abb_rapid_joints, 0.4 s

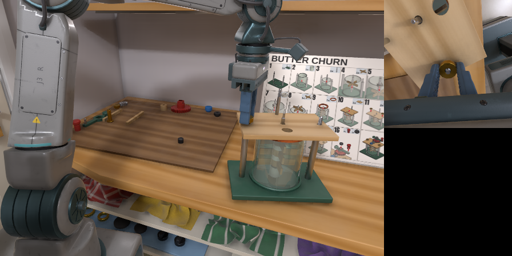R joints -7 15 -77 98 15 80 34, 286 -353 177, -1 0 -100, -96 28 1, 26. Torso joints 393. Base. Camera -259 -333 390, 89 17 -42, 19 -98 0
MoveAbsJ [-7.4,15.0,-77.1,97.5,14.5,79.5,34.4], vmax, fine, tool0;
g_MoveTo 26.2;
Set_torso [393.3];
Set_base [0.0,0.0,0.0];

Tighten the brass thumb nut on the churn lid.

MoveAbsJ [-10.6,21.6,-86.5,97.6,21.7,81.6,61.6], vmax, fine, tool0;
g_MoveTo 14.9;
